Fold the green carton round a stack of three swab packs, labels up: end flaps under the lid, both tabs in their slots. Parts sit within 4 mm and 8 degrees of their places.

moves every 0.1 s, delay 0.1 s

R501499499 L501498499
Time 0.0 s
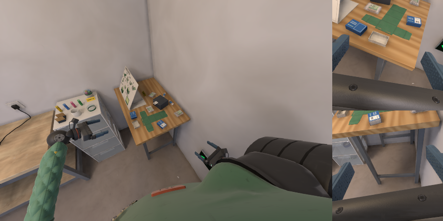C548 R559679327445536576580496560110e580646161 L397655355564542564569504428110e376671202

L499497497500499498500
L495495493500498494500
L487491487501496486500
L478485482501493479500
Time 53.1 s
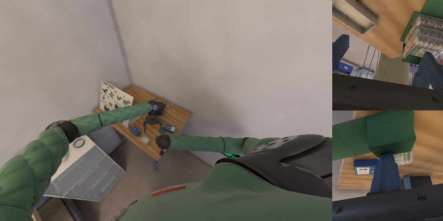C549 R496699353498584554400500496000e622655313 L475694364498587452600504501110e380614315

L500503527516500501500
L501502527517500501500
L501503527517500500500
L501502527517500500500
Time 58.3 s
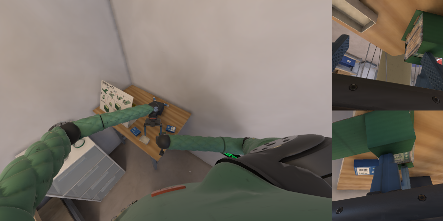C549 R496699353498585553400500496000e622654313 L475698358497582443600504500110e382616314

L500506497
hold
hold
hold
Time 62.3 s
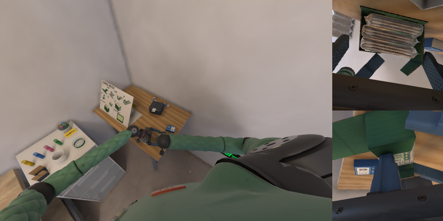C548 R496699354498585553400500496000e623654314 L488702355585553502498500600110e362651259

L500498498500500500469
hold
hold
L500499498
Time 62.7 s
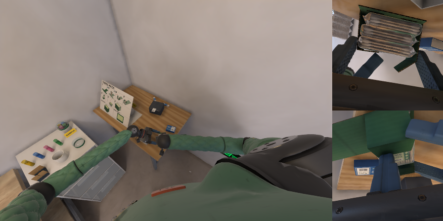C548 R496699353498585553400500496000e623654313 L488702355585553502497500600087e361651259

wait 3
L500499498500500500504
hold
hold
R500499500
R500492499
R501484496
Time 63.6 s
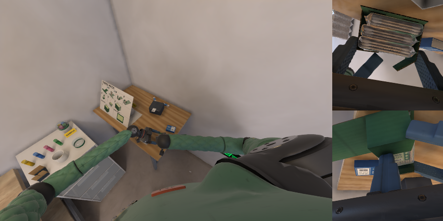C548 R496699353498585553400500496000e623654314 L488702355585553502497500600086e361651259

R504478492500500501500
R514480485500500503500e516488500
R527487477499500505500
R538496474498500505500
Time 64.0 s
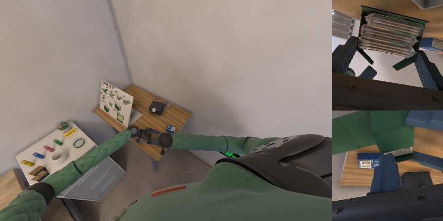C549 R501691348495585552400497496000e632649311 L488702354585553502497500600086e362651258

R542504476498500504500
R542511482498500501500
R540519490499500498500e534470492
R538523495500500497500e527472496
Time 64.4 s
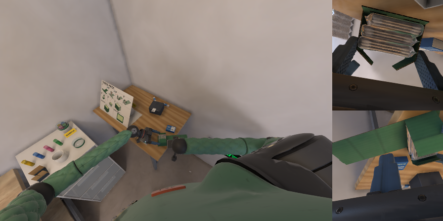C548 R516693341492586550400493496000e645639306 L488702355585553502497500600086e361651258

R536524497500500496500e522476496
R532522498500500495500e517481496
R525517498
R515510498500500498500 L500499499
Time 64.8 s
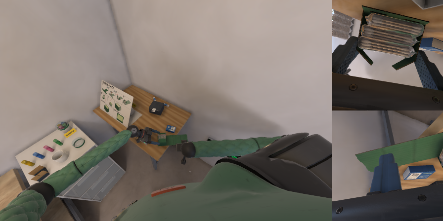C549 R531703339496587550400498496000e655629303 L488702355585553502497500600086e361651258

R506504498
hold
hold
hold
hold
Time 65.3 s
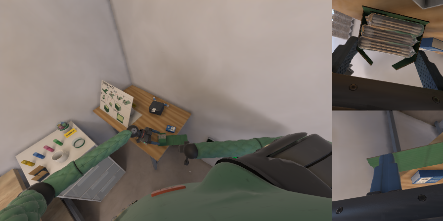C549 R535706339498587550400500496000e657627302 L488702355585553502497500600086e361651258

R500504499500500500536 L500492499501500499500
R500510499 L500484499501500497500
R500512499 L500479499500500496500e497497502
R500511500 L499480498500500496500
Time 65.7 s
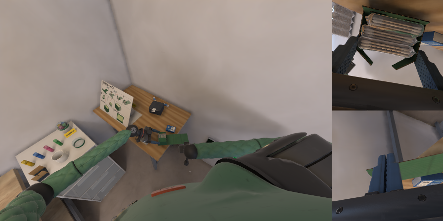C549 R535709339498587550400500496012e657627302 L488698355586551502497500600086e360651258

R500506505 L499487499
R499501511
R499499514
R499499514 L500500499
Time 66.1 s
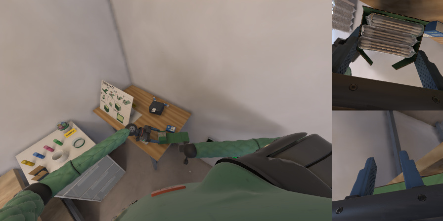C548 R535711343498587550400500496036e656628302 L488694355587549502497500600086e359650258

R499498508501501500500 L500505499500500501500
R499498502 L499511498500500503500
L499514498500500504500
L500514498500500504500
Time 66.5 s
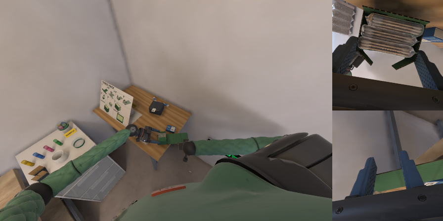C549 R535711346498586550400500497036e656629303 L488699355586552502497500600086e360650258

L500512498500500503500
R499498499 L499508499
R497492499 L499504499500501501500
R495486499
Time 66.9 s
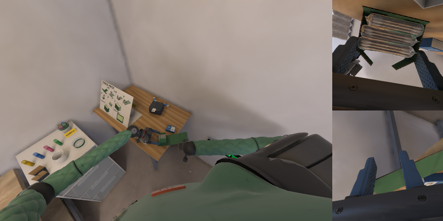C548 R534710346498586550400500497036e655629303 L488702355584554502497500600086e361651259

R492482499e496500509
R489480499
R484477499
R480476499
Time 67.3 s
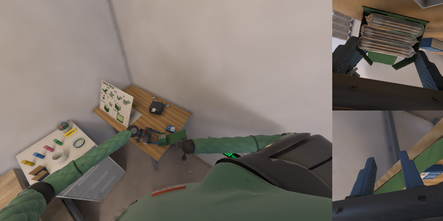C548 R530702346498587550400500497036e653630306 L488702355584554503497500600086e360651259

R477476499
R474478499
R472481499
R470484499
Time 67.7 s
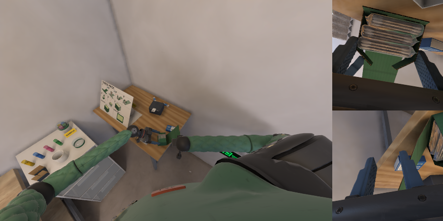C548 R522694345498587550400500497036e648635308 L488702355584554503496500600086e361651259

R472489499e472521510
R475492499500500500500
R478494503499500503500
R482497505499500507500
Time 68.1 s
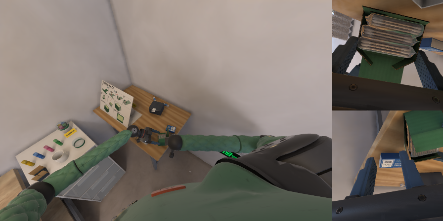C548 R511691346498587550400499497036e638644311 L488702355584554502497500600086e361651259

R485502508497499516500
R487507511495499524500
R489510511493499528500
R490511510493498528500e527477492
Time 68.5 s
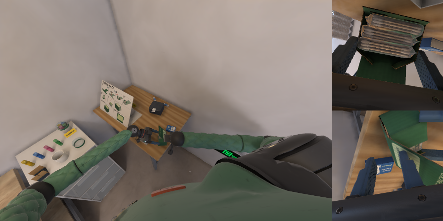C548 R505693350475586545403474497035e641642309 L488702355584554502497500600086e361651259

R489511510493497525500e521480497
R489510509493497520500
R489507507495497512500
R489506503497497505500
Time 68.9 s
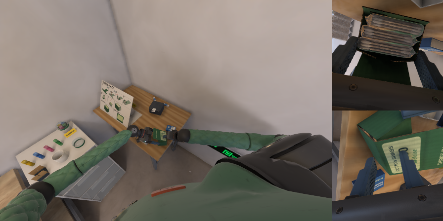C548 R500697354447577535417444498036e649634306 L488702355584554502497500600086e361651259

R492503500
hold
hold
L500498499500500500500
hold
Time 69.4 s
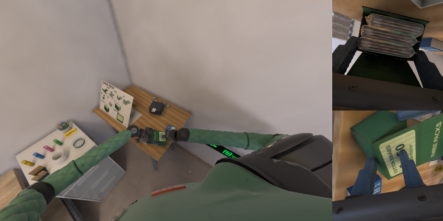C549 R498698355445577533418443497036e649635307 L488702355584554502497500600086e361651259

hold
hold
L500498498500500500524
hold
hold
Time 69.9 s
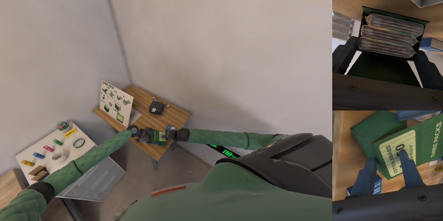C549 R498698354445577533418443497036e649635307 L488702355584554502497500600100e361651259

L499499499
hold
hold
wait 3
R500501499
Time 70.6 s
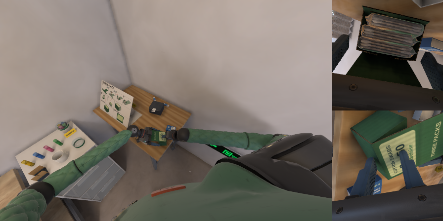C549 R498698354445577533418443497036e649635307 L488702355584554502497500600110e361651259

R499504499
R499506499 L494495498500500502500
R500505499 L487490497500500503500
R500503498 L481484498500499505500
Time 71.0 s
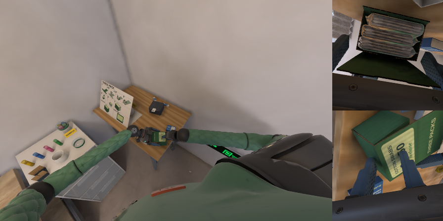C549 R498701354445577533418443497036e648636306 L486701355583555502497500600110e358649259

L478480499500499507500
L476479503500500511500
L478481508499500514500
R500500499 L484489518499500511500
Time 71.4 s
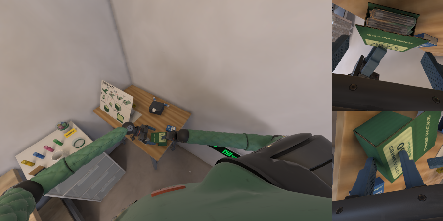C549 R498701355445577533418442497036e648636306 L478694355577563503496500600110e353642260

L490498527
L495509523
L497516511e510503510
L499518502
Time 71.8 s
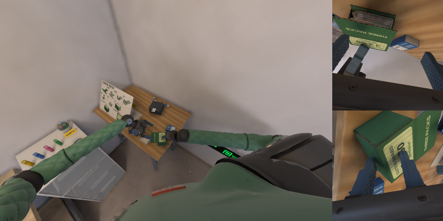C549 R498701354444576533418442497037e648636306 L474694365571571502496500600110e353638268

R499500499500500499500 L499516500
L502516498
L505515499
R500498499 L507514499
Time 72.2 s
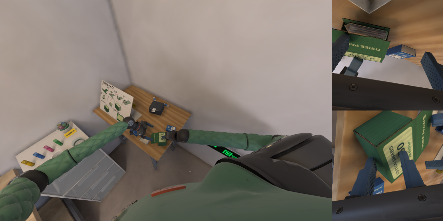C549 R498701354445577532418442497036e648636306 L474702365571571502496500600110e357641268

R500496499 L508513499
R500495499 L508509499
L509506499
L509500499
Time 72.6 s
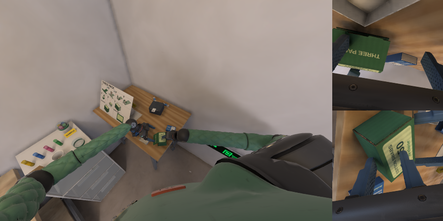C549 R498700354445577532418443497036e649635306 L478708365571571502496500600110e360644269

L510495499
L509492499
L507493499
L504498499
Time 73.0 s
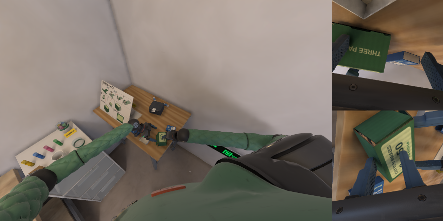C549 R498700354445577532418443497036e648635306 L481706366571571502497500600110e361644270

L502504499
R498501499 L500509499
R498503499 L500510499
R499504498 L502508498
